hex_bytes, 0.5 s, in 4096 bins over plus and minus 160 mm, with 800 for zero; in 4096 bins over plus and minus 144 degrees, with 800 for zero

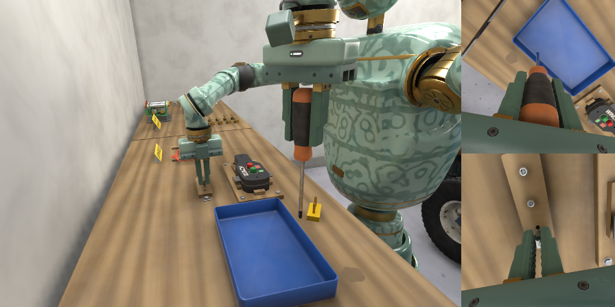R -90 328 670, 1 100 -1, 97 -1 22, 8. L 97 112 358, 1 100 0, -69 0 73, 29. Base. Camera 375, -2 35 93, 100 5 0

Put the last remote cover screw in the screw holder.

7FF801896800800800F3F800800800800800800FFF800800800
